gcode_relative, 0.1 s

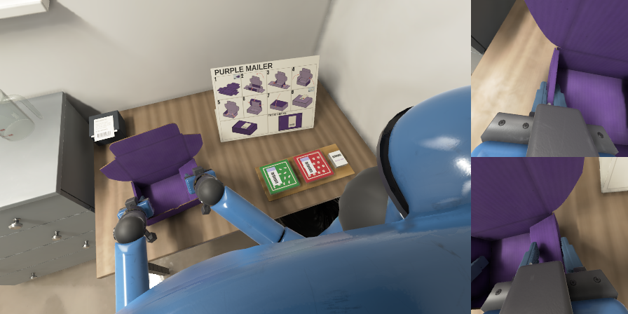R 478 -46 849, 67 9 -73, 0 -99 -12, 46. L 479 168 816, 67 0 -74, 0 -100 0, 13. Base. Camera 90 -28 1599, 46 -21 -86, -42 -91 0

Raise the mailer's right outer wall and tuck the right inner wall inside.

T1 G91 G1 X0.2 Y0.4 Z-2.7 A-1.2 B0.0 C0.3 S46.3
T2 G91 G1 X0.0 Y0.0 Z0.0 A0.0 B0.0 C0.0 S10.1
